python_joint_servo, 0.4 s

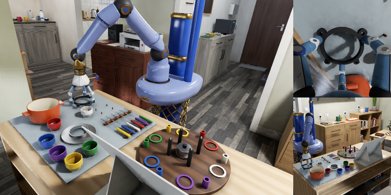R joints 14 40 -21 105 22 39 -92, 454 -233 42, -1 0 -100, 71 70 0, 100, tips 0 -58 147, 50 29 147, -50 29 147. Torso joints 462. Base. Camera 997 620 531, -72 -54 -44, -62 79 6
arm.servo_j([0.253, 0.707, -0.363, 1.834, 0.376, 0.674, -1.609])
arm.gripper.move(0.100)
arm.move_thumb(0.000, -0.058, 0.147)
arm.move_index(0.050, 0.029, 0.147)
arm.move_middle(-0.050, 0.029, 0.147)
torso.move(0.462)
base.move(0.000, 0.000, 0.000)

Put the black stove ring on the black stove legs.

arm.servo_j([0.245, 0.684, -0.374, 1.831, 0.362, 0.701, -1.598])
arm.gripper.move(0.086)
arm.move_thumb(0.000, -0.047, 0.147)
arm.move_index(0.035, 0.019, 0.147)
arm.move_middle(-0.035, 0.020, 0.147)
